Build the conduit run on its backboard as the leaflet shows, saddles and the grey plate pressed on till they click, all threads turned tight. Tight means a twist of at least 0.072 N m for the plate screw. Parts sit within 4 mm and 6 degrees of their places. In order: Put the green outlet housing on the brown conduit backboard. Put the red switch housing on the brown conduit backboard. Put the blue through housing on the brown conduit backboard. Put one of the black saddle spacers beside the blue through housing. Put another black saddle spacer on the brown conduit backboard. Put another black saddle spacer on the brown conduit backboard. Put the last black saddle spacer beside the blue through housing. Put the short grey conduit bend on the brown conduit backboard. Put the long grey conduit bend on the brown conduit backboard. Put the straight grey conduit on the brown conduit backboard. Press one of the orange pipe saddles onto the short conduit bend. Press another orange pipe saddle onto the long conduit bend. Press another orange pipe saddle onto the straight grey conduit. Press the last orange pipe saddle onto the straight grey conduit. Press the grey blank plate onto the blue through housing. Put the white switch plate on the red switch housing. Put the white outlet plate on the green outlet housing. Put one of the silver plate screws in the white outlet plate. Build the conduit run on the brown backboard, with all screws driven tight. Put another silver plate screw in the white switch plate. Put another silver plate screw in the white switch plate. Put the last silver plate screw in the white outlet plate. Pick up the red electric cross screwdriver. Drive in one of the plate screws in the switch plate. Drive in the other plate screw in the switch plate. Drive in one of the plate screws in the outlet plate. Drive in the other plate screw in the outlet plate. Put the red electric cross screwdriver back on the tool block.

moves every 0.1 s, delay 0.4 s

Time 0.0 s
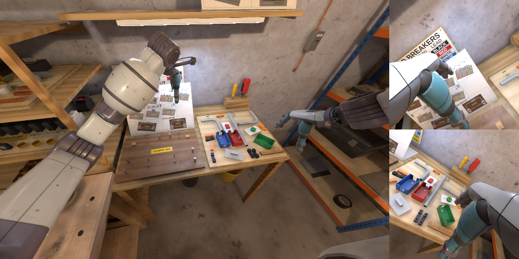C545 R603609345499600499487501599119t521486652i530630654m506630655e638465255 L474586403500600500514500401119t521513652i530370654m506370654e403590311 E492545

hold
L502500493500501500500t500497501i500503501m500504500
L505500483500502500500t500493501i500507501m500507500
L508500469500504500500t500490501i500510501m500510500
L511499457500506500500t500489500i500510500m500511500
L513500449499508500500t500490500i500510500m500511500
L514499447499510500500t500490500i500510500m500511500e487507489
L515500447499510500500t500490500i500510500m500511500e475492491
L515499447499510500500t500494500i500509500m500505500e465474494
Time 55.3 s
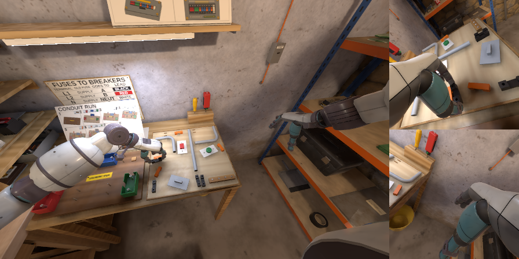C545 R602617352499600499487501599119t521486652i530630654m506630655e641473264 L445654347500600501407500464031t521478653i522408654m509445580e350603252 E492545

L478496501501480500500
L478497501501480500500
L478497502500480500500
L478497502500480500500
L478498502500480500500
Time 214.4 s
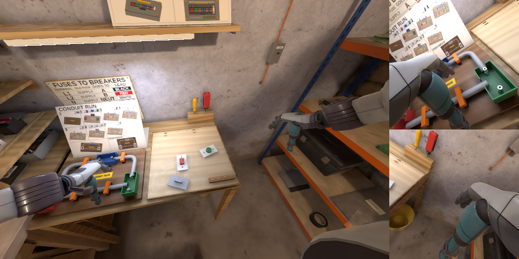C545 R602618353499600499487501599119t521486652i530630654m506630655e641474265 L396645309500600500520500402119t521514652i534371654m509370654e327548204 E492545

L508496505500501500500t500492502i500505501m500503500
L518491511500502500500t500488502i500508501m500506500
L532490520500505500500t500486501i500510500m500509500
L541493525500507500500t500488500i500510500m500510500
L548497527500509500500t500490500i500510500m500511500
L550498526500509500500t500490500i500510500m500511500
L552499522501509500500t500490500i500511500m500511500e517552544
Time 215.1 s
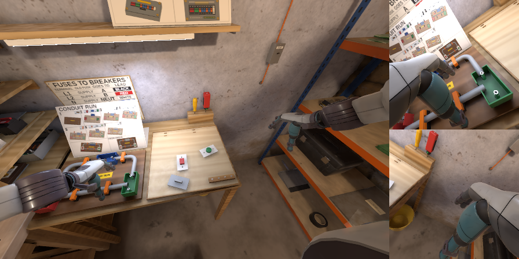C545 R602618353500600499487501599119t521486652i530630654m506630655e642474265 L400643312500600500518500402108t521505654i533377655m509374654e327551206 E492545

L554500517501509500500t500489500i500511500m500511500e520547544
L555500511501510501500t500490500i500511500m500511500
L556499507500510500500t500491500i500511500m500511500
L557500501500509500500t500492500i500511500m500511500
L557500496500509500500t500492500i500511500m500511500
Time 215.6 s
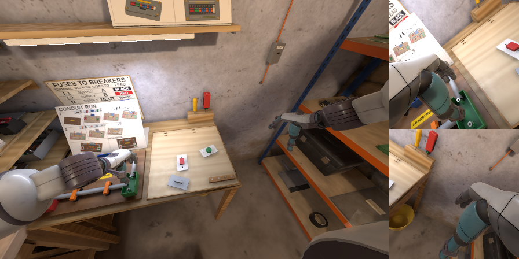C545 R602618353500600499487501599119t521486652i530630654m506630655e641474265 L425641323500600500503500400074t521488653i533394655m509391654e332578224 E492545

L556502491500509500500t500491500i500511500m500511500e529532534
L555503488500509500500t500491500i500510500m500511500e530529532
L553504486500508500500t500491500i500505500m500505500e531529529
L549507485500508500500t500496500i500504500m500505500e531529524
L536510489t500499500i500501500m500501500e524523515
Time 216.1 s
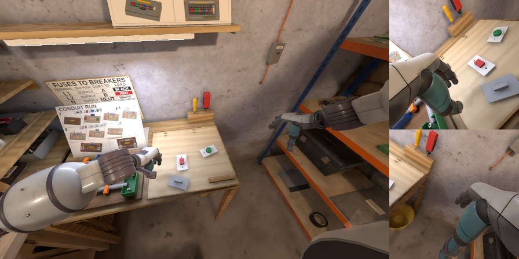C545 R602618353500600499487501599119t521486652i530630654m506630655e641474265 L453641325499600500487500401043t521474653i533412655m509409655e345599245 E492545

L522512493500503499500t500494498i500505499m500505499e516516507
L510509496500501499500t500499500i500501500m500501500e507508501
L503504498t500496499i500502499m500502499
Lt501489497i499505498m500505498
Lt500501500i500499500m500501500
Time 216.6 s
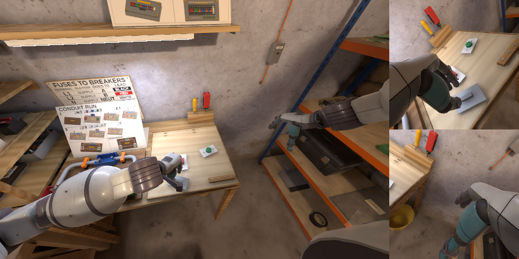C545 R602618353500600499487501599119t521486652i530630654m506630655e641474265 L476645319499600500475500403026t521466653i533420655m509418655e360614258 E492545

Lm500499501
L500504500t499507502
L500511500
L500518500
L499522501
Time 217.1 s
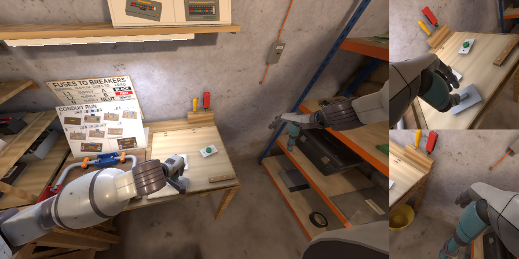C545 R602618353499600499487501599119t521486652i530630654m506630655e642474265 L478647318500600501474500403016t522459652i533423654m509422653e362615259 E492545

L500522500
L500518500
L500512500
L500506500
hold
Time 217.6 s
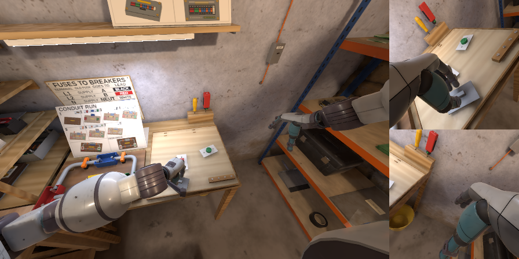C545 R602618353499600499487501599119t521486652i530630654m506630655e642474265 L477654319500600500474500403023t521464653i533421654m509420654e362617256 E492545

L500502500
Lt501500500
Lt501498500m500501500
Lt501495500i500504500m500505500
hold
Li500504500m500505500
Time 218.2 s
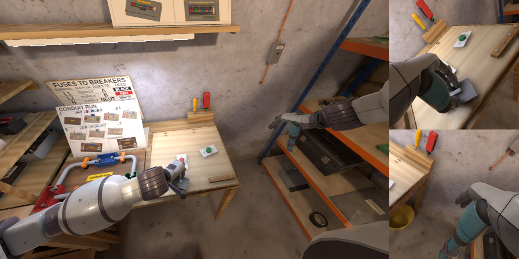C545 R602618353499600499487501599119t521486652i530630654m506630655e642474265 L478658318500600500474500403022t521464653i533421654m509420654e363619254 E492545

Lt500494500i500504500m500505500
Li500504500m500505500
Lt500493499i500499500m500499500
Lt500491499
Lt501491499
hold
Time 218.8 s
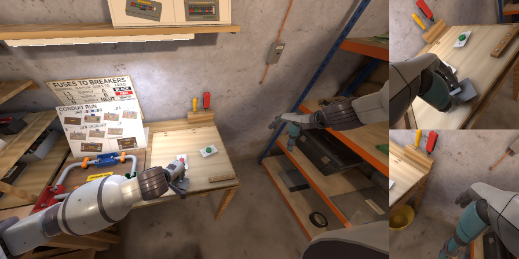C545 R602618353499600499487501599119t521486652i530630654m506630655e642474265 L477658318500600500474500403016t521462654i533425654m509426655e363619254 E492545

Lt501492499
Lt501492499
Lt501497499m500501500
Lt501489496i499504499m500505498
Lt502480492i499508497m499509496
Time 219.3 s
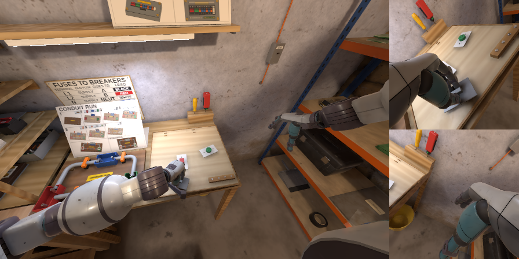C545 R602618353499600499487501599119t521486652i530630654m506630655e642474265 L478658318500600500474500403011t521456654i534424654m509425655e363619254 E492545

Lt503473489i498511496m499511494
Lt503475490m499511495
hold
Li499510497
hold
Lt503476491
hold
L500496502
L500485502
L496473504e496489511
L487466509500499500500e490481512
L475469518500497500500e484476506
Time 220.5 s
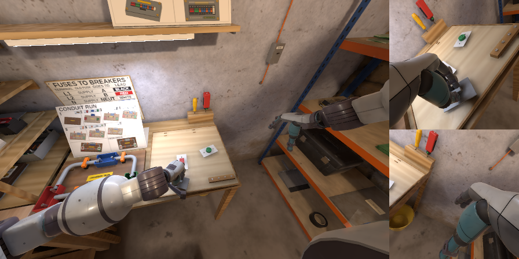C545 R602618353499600499487501599119t521486652i530630654m506630655e641474265 L477658318500600500474500403006t521453653i533426654m509426654e362619254 E492545

L464477527500495500500e480474498
L455486533500493500500e477473492
L452492535499493500500e477474489
L452496536500493500500e480476489
L453497536500493500500
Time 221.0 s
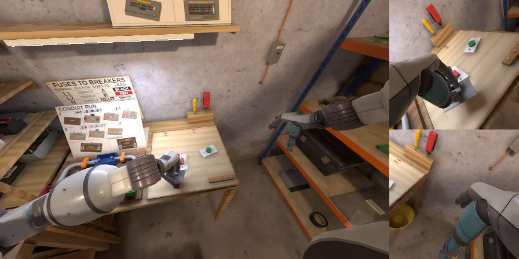C545 R602618353499600499487501599119t521486652i530630654m506630655e641474265 L471644323500600501477501403006t521453653i533426654m509426654e359612257 E492545

L452500535500493500500
L451500535501493500500
L450500534501493500500
L449500531501493500500
L447499528500493501500e489483490
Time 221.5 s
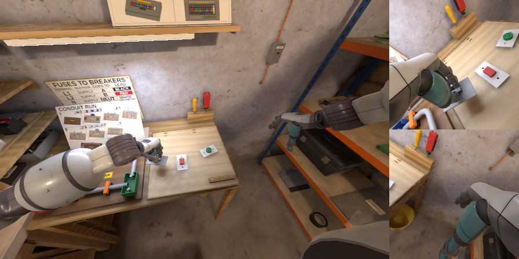C545 R602618353499600499487501599119t521486652i530630654m506630655e642474265 L447641341500600500489500401006t521453653i533426654m509426654e348600252 E492545

L446500524500493501500e489482489
L444499518501492500500e487481485
L443501510501493500500e486481479
L441500499501493500500
L442498489501493500500
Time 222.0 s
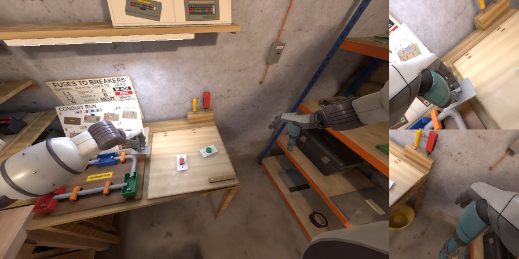C545 R602618353499600499487501599119t521486652i530630654m506630655e642474265 L421641357499600500501500400006t521453653i533426654m509426654e342592247 E492545

L446501478500493500500
L451502471500494500500
L459501472500495501500
L470503476
L483503485500499500500
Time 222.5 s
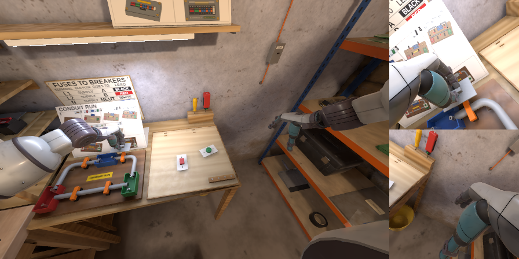C545 R602618353499600499487501599119t521486652i530630654m506630655e642474265 L393641358500600500513500401006t521453653i533426654m509426654e335581236 E492545

hold
L499501499
hold
L500500500
hold
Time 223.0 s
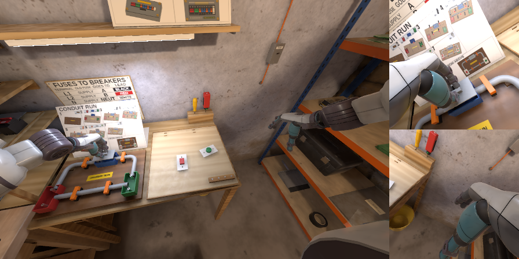C545 R602618353499600499487501599119t521486652i530630654m506630655e642474265 L377642347499600501519501402006t521453653i533426654m509426654e329568220 E492545

L500501499501500499500
L500502498503500499500
L500503498504500499500
L500502498505500498500t502477492i498511496
L500503498505500498500
L500503498504500498500
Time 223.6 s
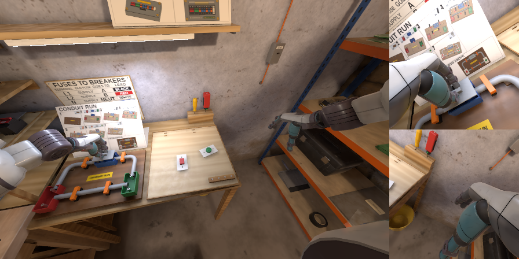C545 R602618353499600499487501599119t521486652i530630654m506630655e642474265 L377642347500600501519501402006t521453653i533426654m509426654e329567219 E492545

L500503499
L499503500501500500500
L498502500
L498501500
L499500500500500502500
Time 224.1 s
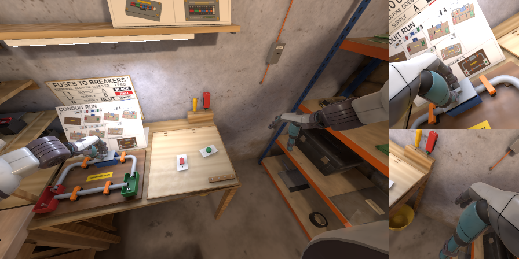C545 R602618353499600499487501599119t521486652i530630654m506630655e642474265 L377644346503600509519508402006t521453653i533426654m509426654e328565216 E492545

L501501500499500504500
L502501498499500504500
L502501498499500502500
L501502500495500500500
L500502503492500499500
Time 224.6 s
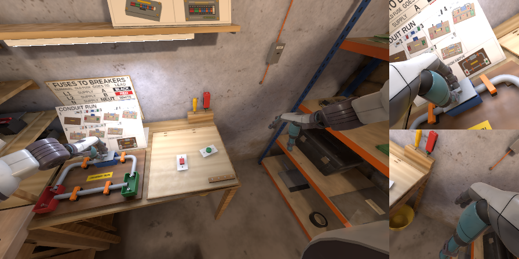C545 R602618353499600499487501599119t521486652i530630654m506630655e642474265 L376644346502600509519509402006t521453653i533426654m509426654e328565216 E492545

L500502504494501499500
hold
hold
hold
L499500500
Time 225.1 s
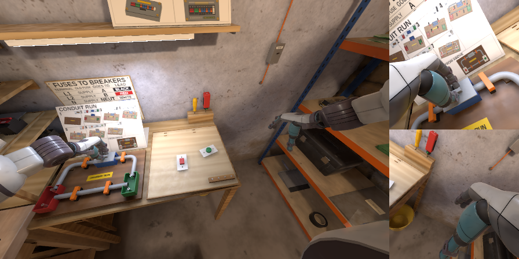C545 R602618353499600499487501599119t521486652i530630654m506630655e641474265 L377645346499600503519503402006t521453653i533426654m509426654e329567219 E492545

hold
L500501500
L500503500
L500505500
L499506500
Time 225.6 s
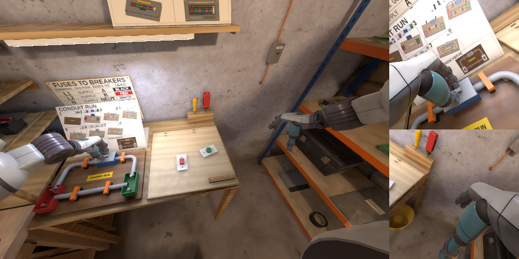C545 R602618353499600499487501599119t521486652i530630654m506630655e641474265 L377645347500600501518501402006t521453653i533426654m509426654e329568219 E492545

L499508500
L499510500
L499512500500501500500
L499514500t504476490i499510496
L499501501500500500500
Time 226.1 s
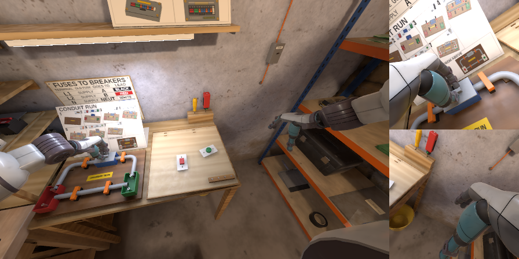C545 R602618353499600499487501599119t521486652i530630654m506630655e641474265 L376646347500600501518501402006t521453653i533426654m509426654e329568220 E492545

R498500502
hold
hold
hold
hold
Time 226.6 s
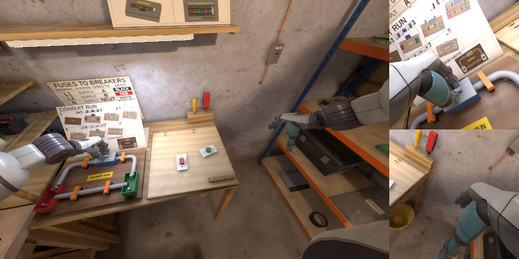C545 R602619353499600499487501599119t521486652i530630654m506630655e641475266 L376646347500600501517501401006t521452653i533425654m509425654e329569220 E492545

L499501500t502484494i499507498m500507497
Lt500496499i500502500m500502500
Lt500501500i500499500m500499500
L500501500
Lt500501500i500499500
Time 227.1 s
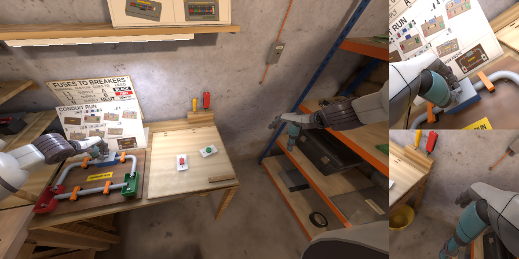C545 R602618353499600499487501599119t521486652i530630654m506630655e641474265 L376646347500600501517501402006t521453653i533426654m509426654e329568220 E492545

Li500499500m500499500
Lt500504500i500496500m500496500
hold
Lt500505500i500498500m500498500
Li500501500m500501500
L500499500i500502500m500502500
L500492500i500503500
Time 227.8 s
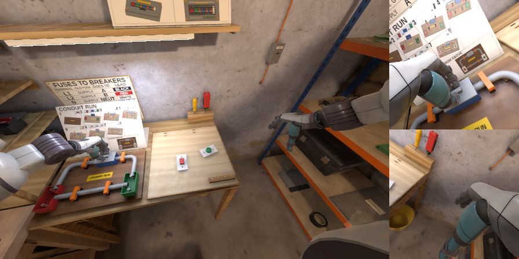C545 R602618353499600499487501599119t521486652i530630654m506630655e642474265 L377646347500600501517501402013t521455653i534422654m509422654e329568219 E492545

L500485500i500503500
L500482500t500503500i500501500
L500486500
L500491500i500499500
hold
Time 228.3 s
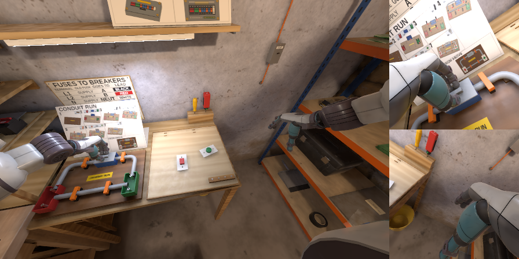C545 R602618353499600499487501599119t521486652i530630654m506630655e642474265 L377644346500600501517501402016t521459653i534423654m509423654e329568219 E492545

L500500500
hold
hold
Lt500503501i500495502m500501499
Lt500515503i498480504m499513488
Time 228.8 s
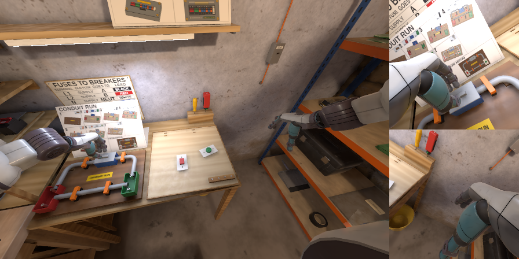C545 R602618353499600499487501599119t521486652i530630654m506630655e642474265 L377639346500600501517501402018t521462653i534423654m509423654e329565218 E492545

Lt500534503i496465503m498522467
Lt500542499i492459498m499519454
Lt501536496i494468495m500506457
Li493482495m501500474
Li495493497m501501488
Lt500503499m501502495
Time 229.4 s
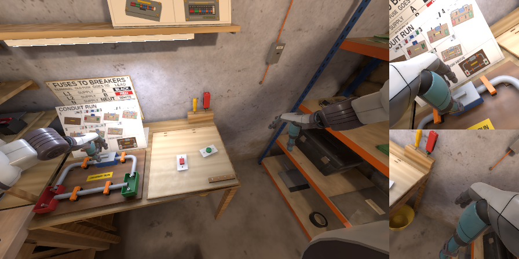C545 R602618353499600499487501599119t521486652i530630654m506630655e642474265 L377639346500600501517501402046t521486657i531395658m507442630e329566218 E492545

Lt499496501i498500500
L508501500t499492501i499504501
L521501500t500489501i500507502
L537501501t500489500i500510502
L549501501t500490500i500510501
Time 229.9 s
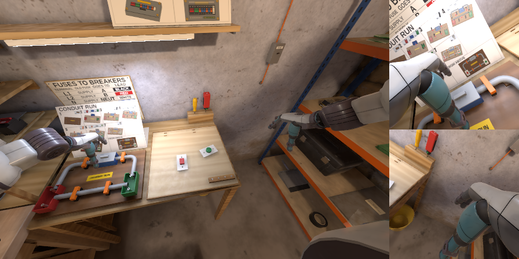C545 R602618353499600499487501599119t521486652i530630654m506630655e642474265 L377639346500600501517501402084t522513652i522371653m508446594e329566218 E492545

L557502501500501500500t500490500i500511500
L560503500t500490500i500510500e514534530
L560502501t500490497i500510500e517535533
L559502501t501489490i500510496e520536535
L560502500499501500500t502489484i501511490e523537537
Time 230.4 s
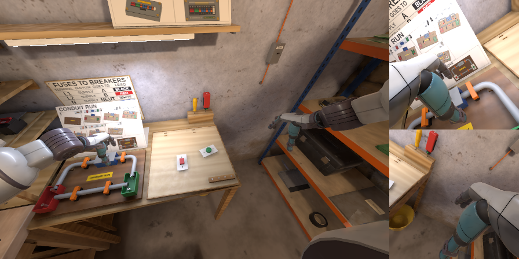C545 R602618353500600499487501599119t521486652i530630654m506630655e642474265 L392640347500600501517501402062t521497653i521383655m509446593e331573223 E492545

L560503500t502492483i502510485e526537538
L560502500t502496490i503509485e530536539
L559502501500501501500t500496495i501503492e533534539
L559503500t500497499i501503496e536533539
L559502500t500497499i500500502m500500499e539532539
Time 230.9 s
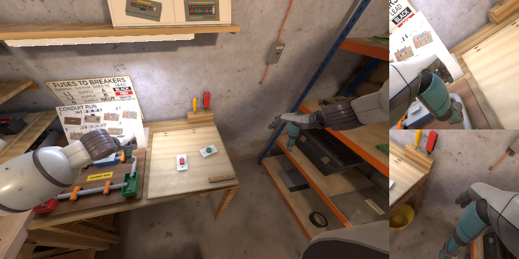C545 R602618353500600499487501599119t521486652i530630654m506630655e642474265 L422641346500600501516501401034t523479641i522402648m509446593e340590240 E492545

L559503500t500502501i500499500e542530538
L560505500t501500500i500501499e544528537
L557510501t501496499i501505496m500500499e545526532
L554515500500501500500t500499499i500499499e543524527
L541519500i500499500m500500501
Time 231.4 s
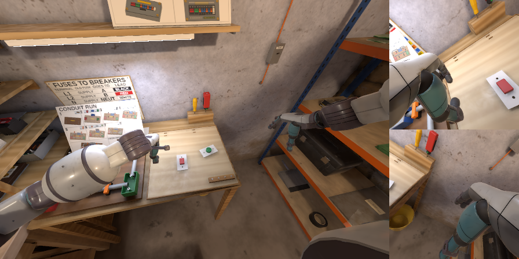C545 R602619353500600499487501599119t521486652i530630654m506630655e642474265 L452642347500600501516501401026t524474633i524408637m509446593e357608259 E492545

L525520500i500499501
L510514500
L503507499
hold
hold
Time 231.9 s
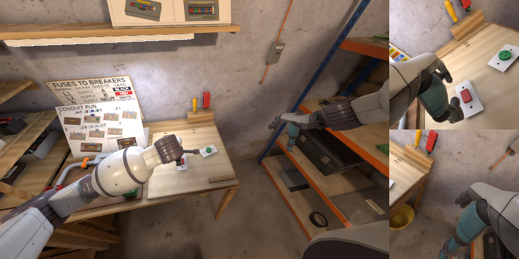C545 R602619353500600499487501599119t521486652i530630654m506630655e641474265 L477649347499600500515500401025t524473633i525409635m509446592e377620273 E492545

hold
L499508500
L499515500
L499521500
L500521501
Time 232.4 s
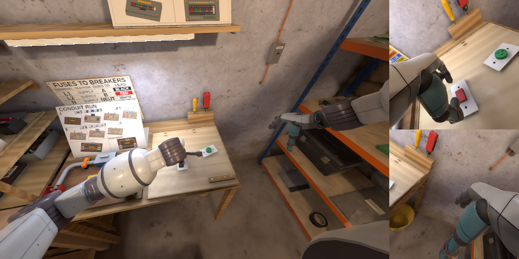C545 R602618353499600499487501599119t521486652i530630654m506630655e642474265 L479652347500600501515501401025t524474633i525410635m509446593e380623273 E492545

L500519500e499503494
L500516499
L500509500
L500504500
hold
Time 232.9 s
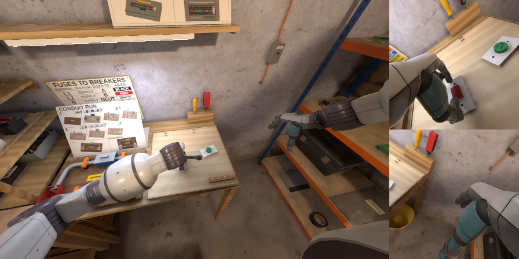C545 R602618353499600499487501599119t521486652i530630654m506630655e642474265 L479660347500600500515500401025t524474633i525410635m509446593e380625271 E492545

hold
Lt500497500i500503500
Lt500493500i501507500
Lt500490500i501510500
Li501506500
Lt500499499i500502499m500500498
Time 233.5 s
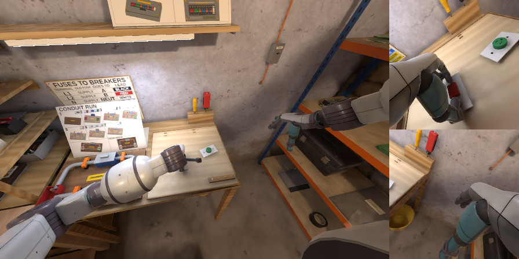C545 R602619353499600499487501599119t521486652i530630654m506630655e642475265 L479663347500600501515501401025t524474633i525410635m509446593e380625269 E492545

Lt501494497i501506496m500501496
Lt501490496i502511495
Li502510496m500500496
Lt501487496i502513496m500500496
Lm500500496
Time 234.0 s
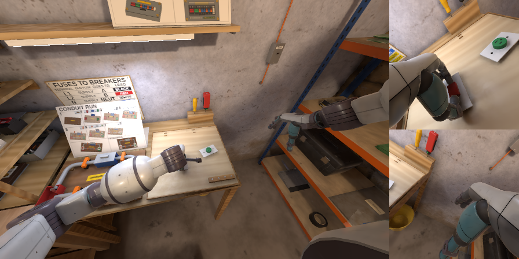C545 R602618353499600499487501599119t521486652i530630654m506630655e642475265 L479663347500600501515501401017t524469633i526416635m509446592e380625269 E492545

Lt501487496m500500496
Lm500500496
hold
L500499500i502513495m500500496
L500489500
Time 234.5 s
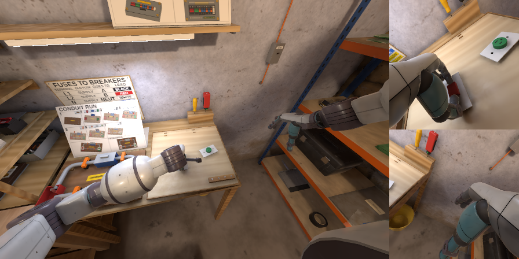C545 R602618353499600499487501599119t521486652i530630654m506630655e642474265 L479663347500600501515501401015t524468633i526417635m509446585e380625269 E492545

L498478500
L491468497m500498499
L481467493e482484501
L466471488e469479489
L453480484499499500500e459476475
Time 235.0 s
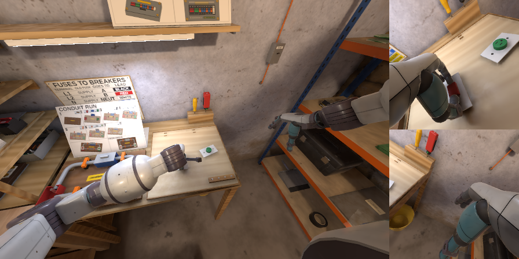C545 R602618353499600499487501599119t521486652i530630654m506630655e642474265 L479660347500600501515501401015t524468633i526417635m509446580e380625270 E492545

L445490481e453475463
L443495481e452471458
L444498480e453468454
L445499481e456464452
L445500481e459460451
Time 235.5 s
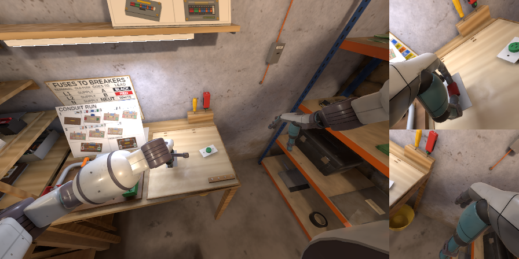C545 R602619353499600499487501599119t521486652i530630654m506630655e642475265 L464647342500600501516501401016t524468633i526417635m509444579e368617266 E492545

L444501481500499500500e462456450
L444500480e465450450
L443500480
L444500480
L444500481499499500500
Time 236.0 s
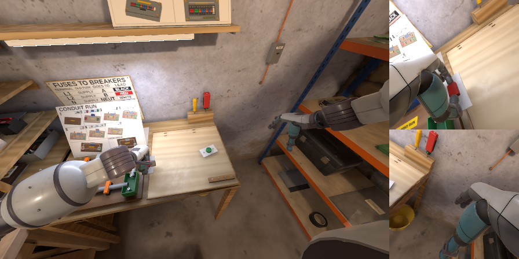C545 R602619353499600499487501599119t521486652i530630654m506630655e642475265 L435646332500600500516501401016t524468633i526417635m509444579e345600243 E492545

L444499481
L444500481
L444500481500499499500
L444500481
L444499480
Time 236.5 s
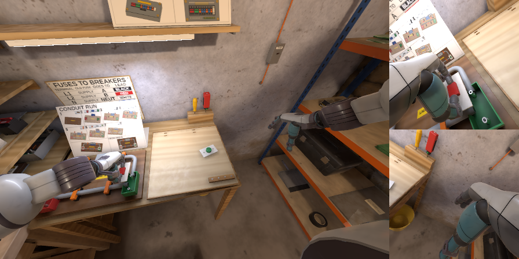C545 R602619353499600499487501599119t521486652i530630654m506630655e642475265 L407646323499600500517500401016t524468633i526417635m509444579e331574219 E492545

L444500480
L444500481500499500500
L444500481e507458481
L444500481
L444500480
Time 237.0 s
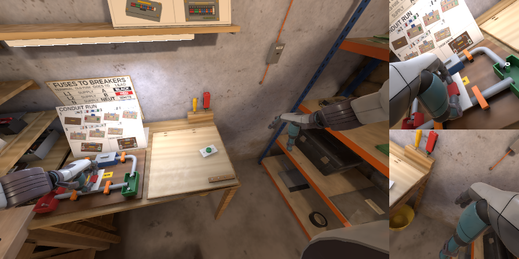C545 R602619353499600499487501599119t521486652i530630654m506630655e642475265 L379646313500600500517500402016t524468633i526417635m509444579e327542202 E492545

L445501480
L449501482500499500500
L459503486
L471503491
L486503495
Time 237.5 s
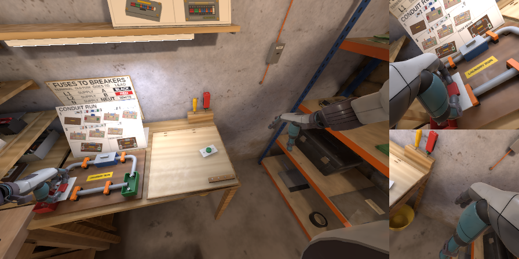C545 R602619353499600499487501599119t521486652i530630654m506630655e642475265 L351646303500600500518500402016t524468633i526417635m509444579e330520193 E492545

hold
hold
hold
L500501500501500499500
L500502501502500498500
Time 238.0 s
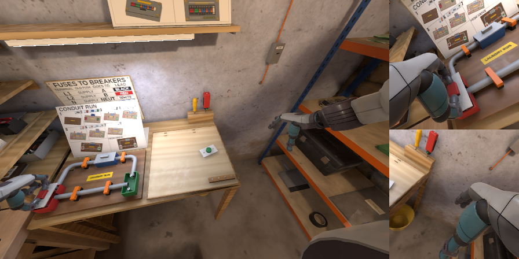C545 R602619353499600499487501599119t521486652i530630654m506630655e642475265 L336648298500600500519500402016t524468633i526417635m509444579e332513191 E492545

L499503501502500497500
L500502501503500496500
L500503500503500496500
L501502500503499497500
L500502500
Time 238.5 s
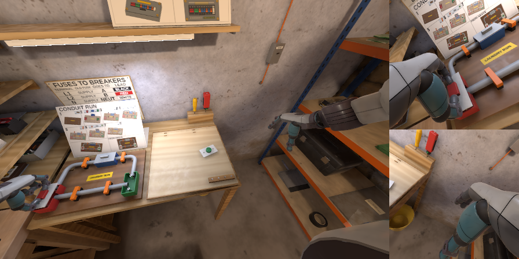C545 R602619353499600499487501599119t521486652i530630654m506630655e642475265 L336648298502600502519502402016t524468633i526417635m509444579e332514191 E492545

L500502500
L500502499
L500501498499500500500
L499501498497500499500
L499501499496500499500
